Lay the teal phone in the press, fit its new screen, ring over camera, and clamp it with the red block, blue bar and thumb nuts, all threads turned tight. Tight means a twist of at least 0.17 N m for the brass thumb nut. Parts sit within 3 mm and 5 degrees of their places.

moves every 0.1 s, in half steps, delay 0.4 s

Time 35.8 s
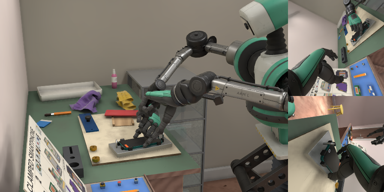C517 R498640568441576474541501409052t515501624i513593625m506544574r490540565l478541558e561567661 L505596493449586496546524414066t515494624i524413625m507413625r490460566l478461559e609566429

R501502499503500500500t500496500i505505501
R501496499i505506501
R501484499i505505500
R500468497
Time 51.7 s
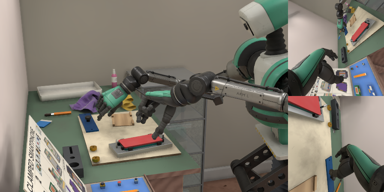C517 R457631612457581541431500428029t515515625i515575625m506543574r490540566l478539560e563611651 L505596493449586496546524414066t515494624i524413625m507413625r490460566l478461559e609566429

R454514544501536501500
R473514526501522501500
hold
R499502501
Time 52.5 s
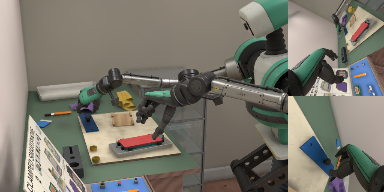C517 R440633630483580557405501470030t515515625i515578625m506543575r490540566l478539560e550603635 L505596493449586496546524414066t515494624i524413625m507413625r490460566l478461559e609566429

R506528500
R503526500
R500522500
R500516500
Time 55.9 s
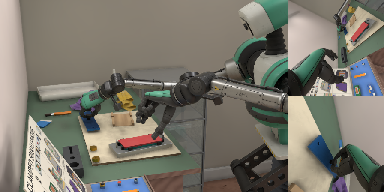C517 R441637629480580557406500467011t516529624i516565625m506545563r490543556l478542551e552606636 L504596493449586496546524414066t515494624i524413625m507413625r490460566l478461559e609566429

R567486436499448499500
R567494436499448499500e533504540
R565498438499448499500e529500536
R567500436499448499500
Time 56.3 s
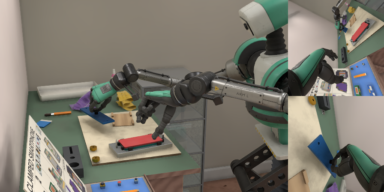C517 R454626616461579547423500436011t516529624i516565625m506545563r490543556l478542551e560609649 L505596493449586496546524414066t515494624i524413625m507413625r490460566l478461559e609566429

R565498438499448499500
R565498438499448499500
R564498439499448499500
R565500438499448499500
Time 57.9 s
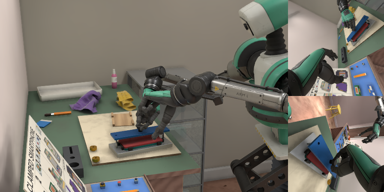C517 R498626567444579475540500408011t516529624i516565625m506545563r490543556l478542551e568613655 L505596493449586496546524414066t515494624i524413625m507413625r490460566l478461559e609566429

hold
R500500500500498500500
R497502500
R497504500500498500500
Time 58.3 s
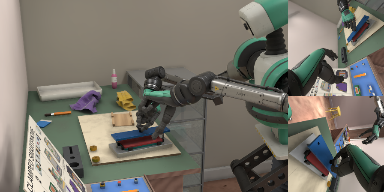C517 R498626567445579475541499409011t516529624i516565625m506545563r490543556l478542551e568613655 L505596493449586496546524414066t515494624i524413625m507413625r490460566l478461559e609566429

R499504501
R501506501
R501508501
R501510501
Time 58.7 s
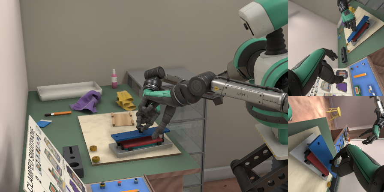C517 R498627567445579474542499409011t516529624i516565625m506545563r490543556l478542551e568613655 L505596493449586496546524414066t515494624i524413625m507413625r490460566l478461559e609566429

R500508500
R500508500
R501508499
R503508500
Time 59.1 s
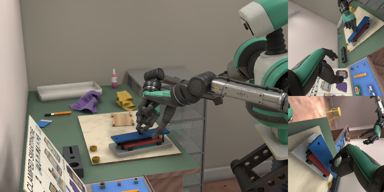C517 R498628567445579474542499409011t516529624i516565625m506545563r490543556l478542551e568613655 L505596493449586496546524414066t515494624i524413625m507413625r490460566l478461559e609566429

R501508501
R500508500
R500508500
R501504499
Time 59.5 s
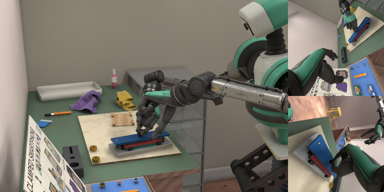C517 R498631567445579474542499409011t516529624i516565625m506545563r490543556l478542551e569614655 L505596493449586496546524414066t515494624i524413625m507413625r490460566l478461559e609566429

hold
hold
Rt501511497i501490497
Rt501501501i500501501m500497510
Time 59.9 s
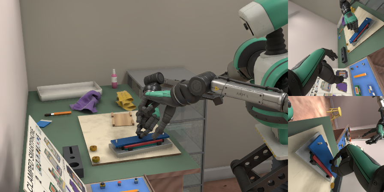C517 R497632567445579474542499409011t516529624i516565625m506545563r490543556l478542551e570615655 L505596493449586496546524414066t515494624i524413625m507413625r490460566l478461559e609566429

Rt500483503i500520503m498506539r500499502l500499501
Rt499468501i504532501m497538558r500499504l501498503
Rt499467499i506530499m498556548r500497507l501497505
Rt499474496i506519497m501549522r500498507l501498507
R500500500t500487497i504510498m503526504r500499505
Ri502506499m502515500r500501503
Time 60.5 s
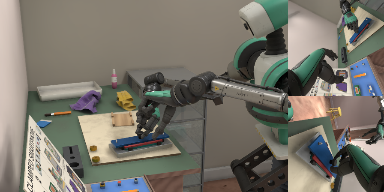C517 R498632567445579474542499409038t516513627i516583628m505550603r490542558l478541552e570615655 L505596493449586496546524414066t515494624i524413625m507413625r490460566l478461559e609566429

Ri501504499r500500502
Rl500500501
hold
hold
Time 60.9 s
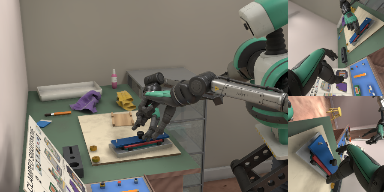C517 R498632567445579474542499409096t515489623i523604625m506601626r490540565l479539559e570615655 L505596493449586496546524414066t515494624i524413625m507413625r490460566l478461559e609566429

R500490500
R500480500
R494478500501506499500
R486482497503512494500t500508501i500497501m500497500
R475488494504520490500t500513501i500492501m500492500
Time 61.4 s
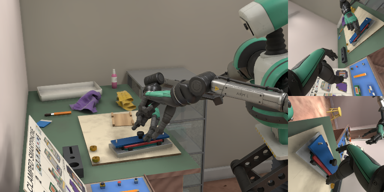C517 R498632567445579474542499409096t515488623i523606624m506606625r490540566l479539559e570615655 L505596493449586496546524414066t515494624i524413625m507413625r490460566l478461559e609566429

R466494491506528486500t500516501i500489501m500488500
R461498491505532485500t500513500i501488500m500488500
R459496492505534485500t500513500i501489500m500488500
R459498492503534483500t500514500i500489500m500488500
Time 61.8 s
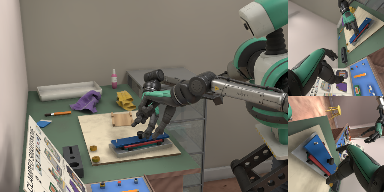C517 R496629567446581478537499407096t515493624i523604625m506605625r490540566l479539559e566613653 L505596493449586496546524414066t515494624i524413625m507413625r490460566l478461559e609566429

R459496492503534483500t500508500i500488500m500488500
R459498492502532484500t500505500i500489500m500488500
R459498492502532484500t500503500i500495500m500495500
R459498492499534484500i500495500m500495500
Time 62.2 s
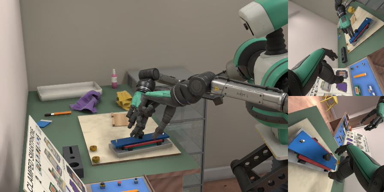C517 R488628566452587492515499401063t515510624i524589626m506589625r490540566l479539559e560611647 L505596493449586496546524414066t515494624i524413625m507413625r490460566l478461559e609566429

R458496493499534484500t500502500m500497500
R458498493498534483500t500502500r500500499
R458498493496534484500t500501500r499500500
R458498493495534486500t500503500i500497500m500498500
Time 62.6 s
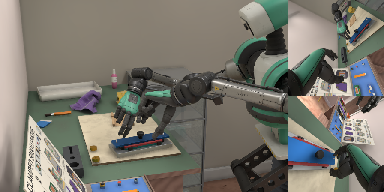C517 R480628565463593503492500400044t515518624i524577626m506577625r490540566l479539559e555608640 L505596493449586496546524414066t515494624i524413625m507413625r490460566l478461559e609566429

R459498495495532486500t499500500i500499500m500499500
R459498495495532486500t500499500
R459500495495534486500t500499500i500501500m500501500r501500500
R459504495492534486500
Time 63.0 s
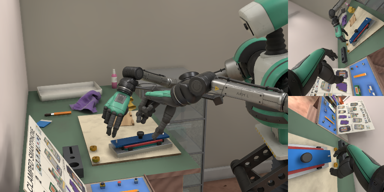C517 R472628564476597508468500405040t515520624i524574626m506574625r490540566l479539559e550605632 L505596493449586496546524414066t515494624i524413625m507413625r490460566l478461559e609566429

R458514496490534487500
R458528496489534488500
R460540496490532490500
R470536498492524491500
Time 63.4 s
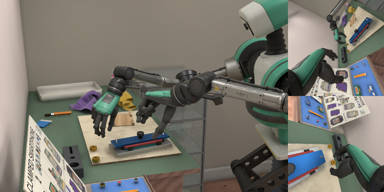C517 R464629563489599509447501415039t515520624i524573626m506574625r490540566l479539559e546601625 L505596493449586496546524414066t515494624i524413625m507413625r490460566l478461559e609566429

R479524498494516494500
R490512498497508500500
R497504500499504501500
hold
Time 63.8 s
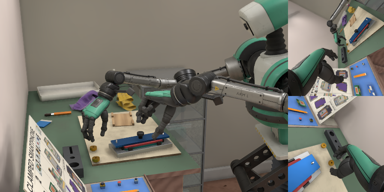C517 R457634562499600503431501428039t515520624i524574626m506574625r490540566l479539559e545600619 L505596493449586496546524414066t515494624i524413625m507413625r490460566l478461559e609566429

hold
hold
R501508501
R501518501
